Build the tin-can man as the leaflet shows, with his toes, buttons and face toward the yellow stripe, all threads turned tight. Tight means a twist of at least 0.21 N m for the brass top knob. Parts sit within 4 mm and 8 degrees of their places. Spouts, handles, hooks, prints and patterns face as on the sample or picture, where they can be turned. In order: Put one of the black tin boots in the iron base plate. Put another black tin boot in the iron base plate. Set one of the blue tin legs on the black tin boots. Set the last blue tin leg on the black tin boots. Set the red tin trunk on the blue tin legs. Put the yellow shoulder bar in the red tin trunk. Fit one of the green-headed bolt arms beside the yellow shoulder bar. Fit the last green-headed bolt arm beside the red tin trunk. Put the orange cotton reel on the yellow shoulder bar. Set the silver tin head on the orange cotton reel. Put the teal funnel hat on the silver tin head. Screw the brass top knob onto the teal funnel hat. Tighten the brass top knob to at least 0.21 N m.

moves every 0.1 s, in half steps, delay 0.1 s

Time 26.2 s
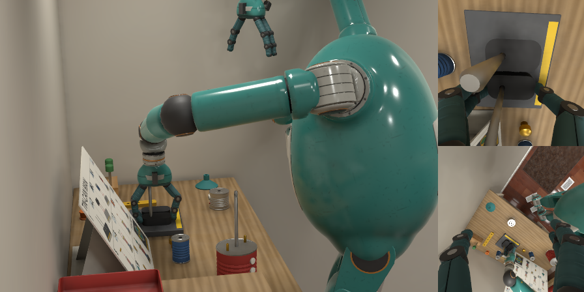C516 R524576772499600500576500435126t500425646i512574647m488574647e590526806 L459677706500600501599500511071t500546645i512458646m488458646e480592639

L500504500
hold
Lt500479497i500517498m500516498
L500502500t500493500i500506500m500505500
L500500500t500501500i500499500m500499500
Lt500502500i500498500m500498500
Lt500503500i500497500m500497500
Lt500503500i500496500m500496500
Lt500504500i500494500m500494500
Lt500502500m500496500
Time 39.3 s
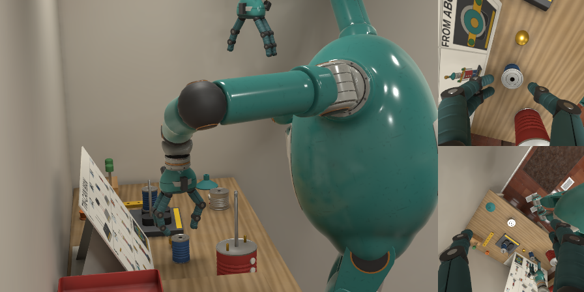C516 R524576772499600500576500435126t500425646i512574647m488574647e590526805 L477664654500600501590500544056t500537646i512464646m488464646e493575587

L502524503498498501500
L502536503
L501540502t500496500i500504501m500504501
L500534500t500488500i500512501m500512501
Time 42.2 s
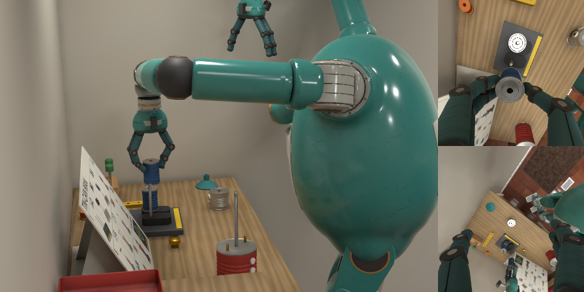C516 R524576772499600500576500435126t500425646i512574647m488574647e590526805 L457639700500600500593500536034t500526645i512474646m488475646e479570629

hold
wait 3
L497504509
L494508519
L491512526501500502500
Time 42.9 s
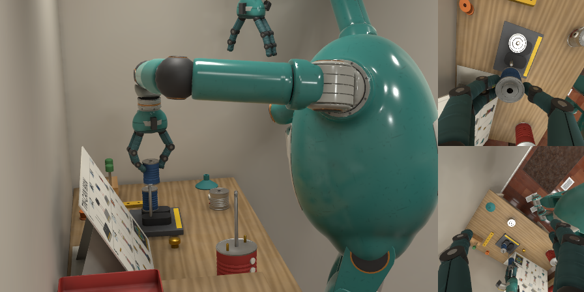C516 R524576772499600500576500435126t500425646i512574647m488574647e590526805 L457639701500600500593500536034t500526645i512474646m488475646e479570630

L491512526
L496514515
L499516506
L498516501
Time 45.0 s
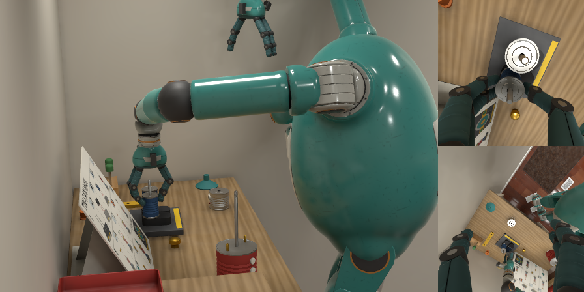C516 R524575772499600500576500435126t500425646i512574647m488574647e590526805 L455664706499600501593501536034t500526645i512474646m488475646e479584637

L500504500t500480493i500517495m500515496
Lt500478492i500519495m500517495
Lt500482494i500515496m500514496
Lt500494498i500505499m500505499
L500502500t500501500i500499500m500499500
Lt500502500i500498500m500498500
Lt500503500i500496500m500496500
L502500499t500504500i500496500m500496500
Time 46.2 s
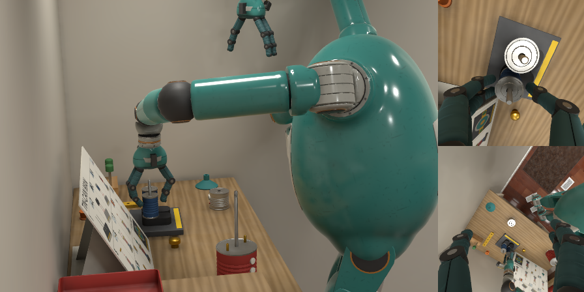C516 R524575772499600500576500435126t500425646i512574647m488574647e590526805 L456664705499600501593501536050t500534645i512467647m488467646e479584637

L498486501
L500472500
L502460496
L506454491t500504500i500495500m500495500
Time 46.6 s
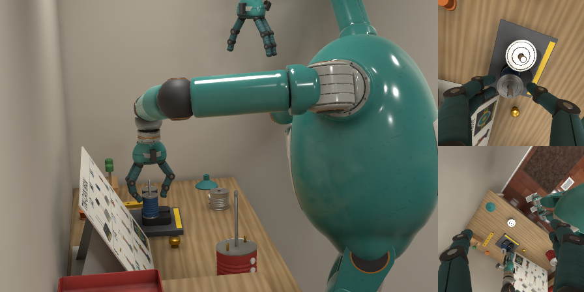C516 R524576772499600500576500435126t500425646i512574647m488574647e590526805 L455660705499600501593501536051t500535645i512466647m488467646e479583637

L514464481496496498500t500513500i500487500m500487500
L522480465495492496500t500521500i500479500m500479500
L536494444494488495500t500524500i500477500m500476500
L549498423490486492500m500483500e503480440
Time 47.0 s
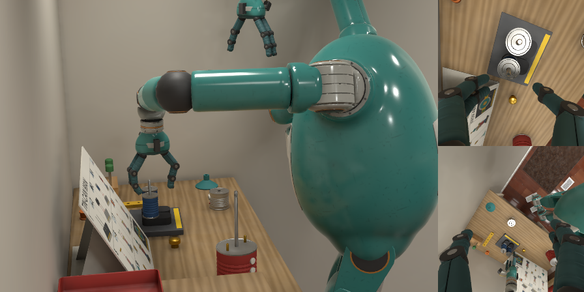C516 R524576772499600500576500435126t500425646i512574647m488574647e590526805 L461654698501600498591500541088t500553646i512448647m488448647e479577629

L559502406487482492500
L566502399486480490500
L569502395485480489500
L567502393485480489500i500499500
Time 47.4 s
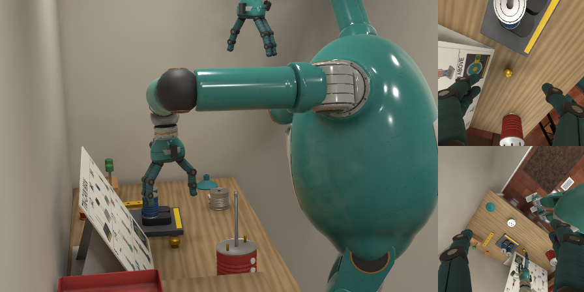C516 R524576772499600500576500435126t500425646i512574647m488574647e590526806 L473654679507599490585499552105t500562645i512440647m488440647e481574617

L568502390485478489500
L567502393487478487500
L567502393487480487500e536484422
L567502393487480487500e543482425
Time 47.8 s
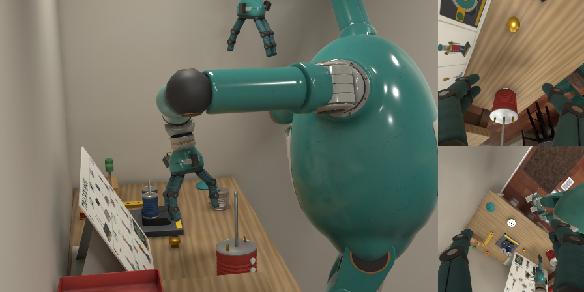C516 R524576772499600500576500435126t500425646i512574647m488574647e590526806 L490654652519596481575499566106t500563645i512439647m488439647e489571595

L567502393487480487500e551484422
L564500398489480488500e557484427
L557502410489482488500
L547502424490484490500
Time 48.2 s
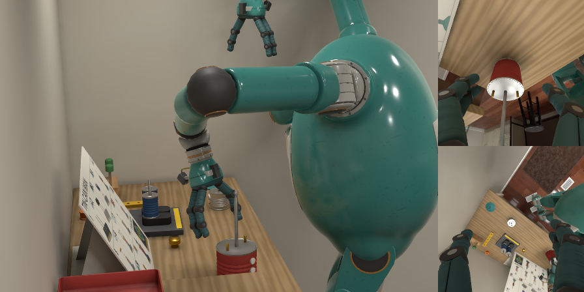C516 R524576772499600500576500435126t500425646i512574647m488574647e590526806 L503654633529593477565499576106t500563645i512439647m488439647e498568582

L534502447493490493500
L522500465495494496500
L509500484
hold
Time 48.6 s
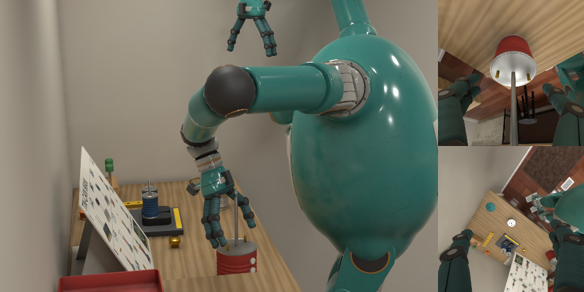C516 R524576772499600500576500435126t500425646i512574647m488574647e590526806 L509654622534591475560500580106t500563645i512439647m488439647e506566573

hold
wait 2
L499508503
L502520506
L502534506
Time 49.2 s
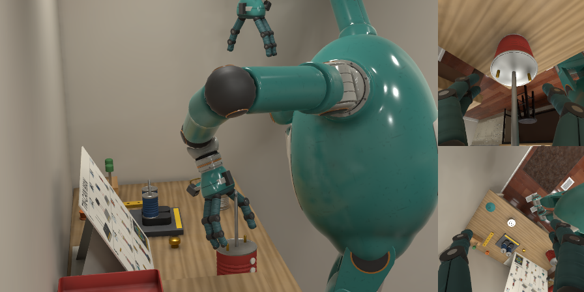C516 R524576772499600500576500435126t500425646i512574647m488574647e590526806 L509655622534591475560500580106t500563645i512439647m488439647e506566573

L499544506
L499542503
L500536500t500495500i500504500m500503500
L500528500t500487500i500511500m500511500
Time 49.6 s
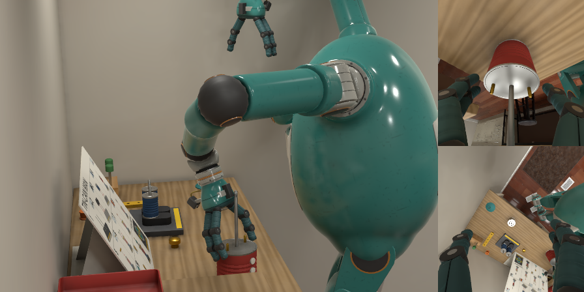C516 R524576772499600500576500435126t500425646i512574647m488574647e590526806 L510664624535590475560500580106t500562645i512439647m488439647e503572576

L500520500i500511500m500511500
L500510500t500491500i500511500m500511500
Lt500503501i500499500m500499500
Lt500496501i500506500m500505500
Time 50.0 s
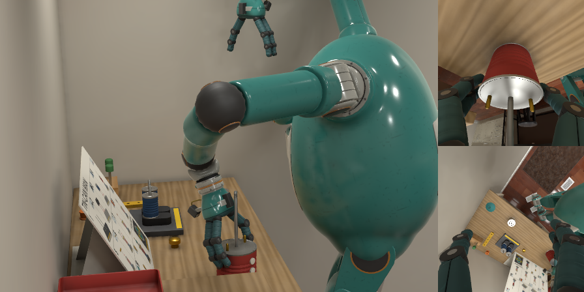C516 R524576772499600500576500435126t500425646i512574647m488574647e590526806 L510668624534590475560500580086t500553645i512449647m488449647e502574577

Lt500485501i500513500m500512500
Lt500473498i500523499m500522499
hold
Lt500473497i500524498m500523498
Lt500473497
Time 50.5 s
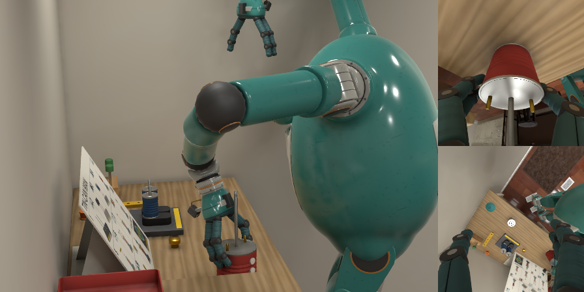C516 R524576772499600500576500435126t500425646i512574647m488574647e590526806 L510668624534591475560500580083t500552646i512451647m488451647e502574577

L500498500
L500488500i500523498
L498476504500498500500
L492462513500496500500
L488452525500492500500
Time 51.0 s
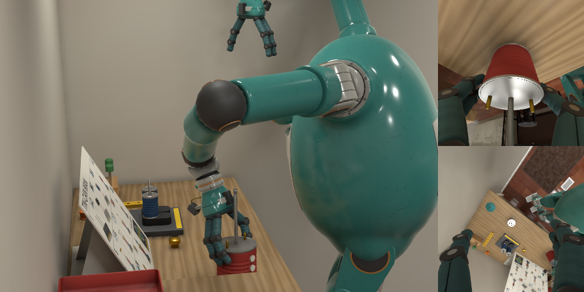C516 R524576772499600500576500435126t500425646i512574647m488574647e590526806 L509664624534591475559500581083t500551646i512451647m488451647e502572576

L479450544500486500500e483478521
L469452560500482500500e470482535
L458448577500478500500e464488544
L453442588500474500500e463488552
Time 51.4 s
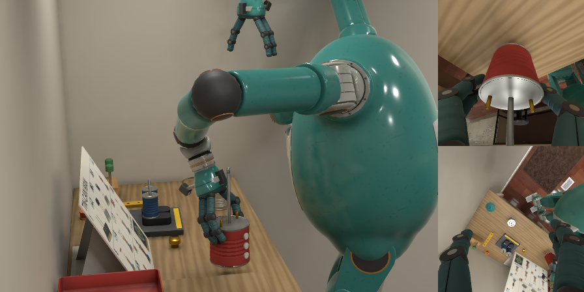C516 R524576772500600500576500435126t500425646i512574647m488574647e590526806 L504654635537591479550500587083t500551646i512451647m488451647e497568583

L451438592500470500500e462486558
L452444593502470499500e463488559
L450450597502472499500e463492566
L447454599500472500500e466492571
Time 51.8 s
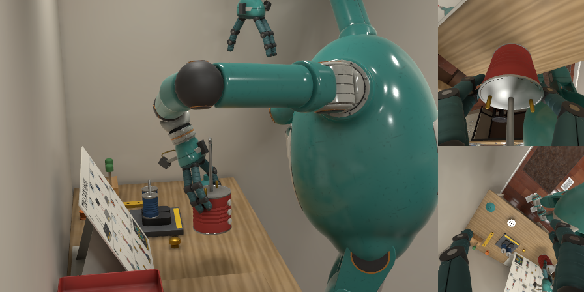C516 R524576772500600500576500435126t500425646i512574647m488574647e590526806 L495643652540591486532500595083t500551646i512451647m488451647e491566592

L448462601500470500500e467496576
L448472601500470500500e469500579
L445480603501470502500e473504584
L443486604501472502500e479506587
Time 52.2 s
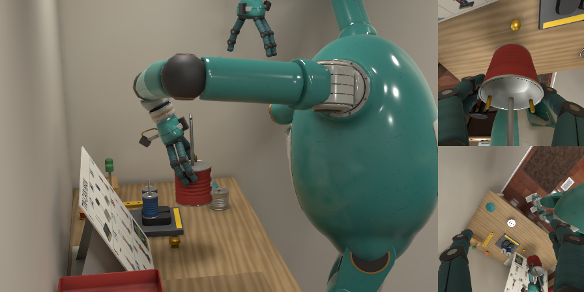C516 R524576772500600500576500435126t500425646i512574647m488574647e590526806 L483635674543590495511500599083t500551646i512451647m488451647e483565609

L446494605501472502500
L449500598501472502500
L454502585500476500500
L463502569500482500500
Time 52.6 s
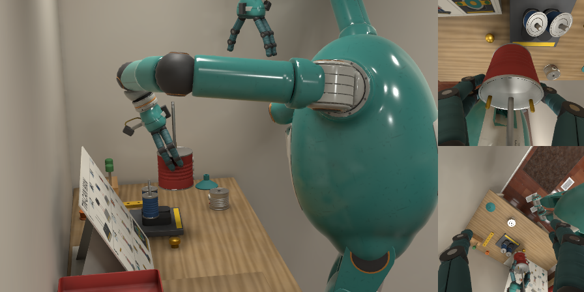C516 R524576772499600500576500435126t500425646i512574647m488574647e590526805 L470633699542590505487500599083t500551646i512451647m488451647e479569633

L475502549501488502500
L484500530501492502500
L492500513
L498500504501498502500
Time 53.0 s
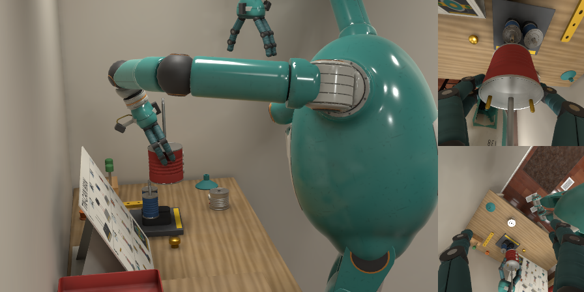C516 R524576772499600500576500435126t500425646i512574647m488574647e590526805 L465634709542590509479500598083t500551646i512451647m488451647e479570641

hold
hold
hold
hold
hold
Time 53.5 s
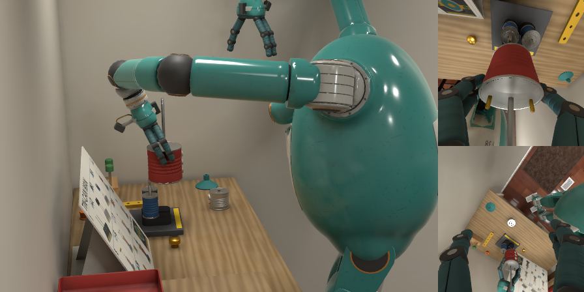C516 R524576772499600500576500435126t500425646i512574647m488574647e590526805 L465634709541591509479500598083t500551646i512451647m488451647e479570640

L489500502
L479502505
L464504508
L455506512498502501500
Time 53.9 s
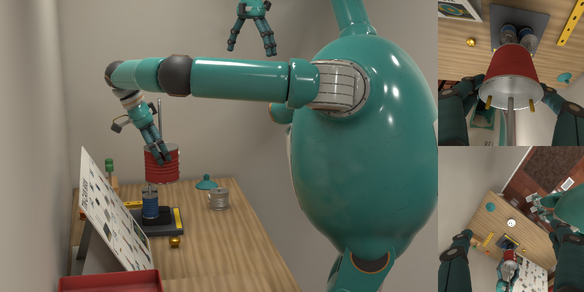C516 R524576772499600500576500435126t500425646i512574647m488574647e590526805 L460635710541591509479500598083t500551646i512451647m488451647e480572645

L461506510
L473506506498500501500
L485508503
L496512501
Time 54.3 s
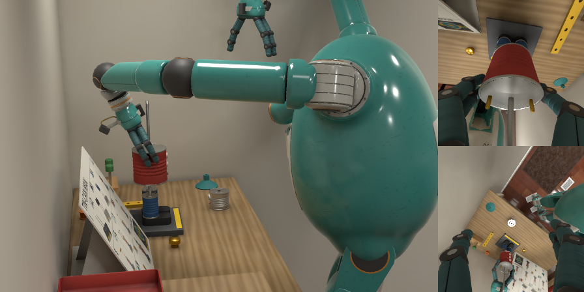C516 R524576772499600500576500435126t500425646i512574647m488574647e590526805 L454636712541591508479501598083t500551646i512451647m488451647e481575653

L500514500
L500512500
hold
hold
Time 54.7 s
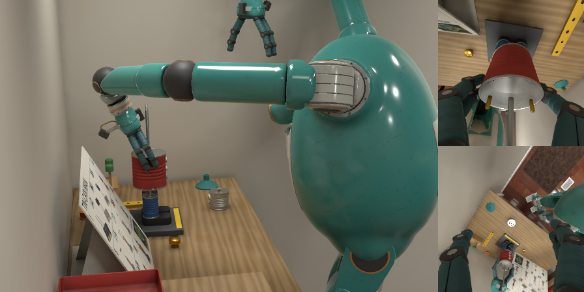C516 R524576772499600500576500435126t500425646i512574647m488574647e590526805 L454639712541591508479501598083t500551646i512451647m488451647e481576653

hold
L500506500
L500512500
L500516500
L500516500
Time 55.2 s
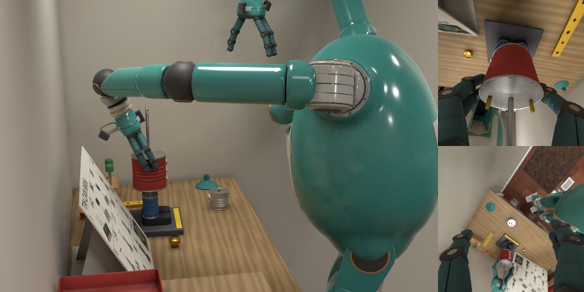C516 R524576772499600500576500435126t500425646i512574647m488574647e590526805 L454641712541591508479501598083t500551646i512451647m488451647e481577654

L502514499
L500510500
L499504498
L500502500
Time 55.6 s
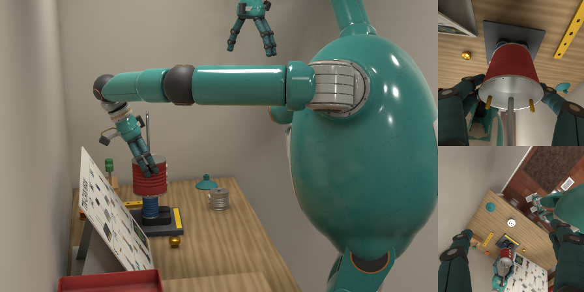C516 R524576772499600500576500435126t500425646i512574647m488574647e590526805 L454644712541591508479501598083t500551646i512451647m488451647e482579654

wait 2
Lt500486500i500512500m500511500
L500500500t500500501i500500501m500500501
Lt500501500i500498500m500498500
Lt500502500i500497500m500497500
Lt500503500i500497500m500497500
Lt500507500i500493500m500493500
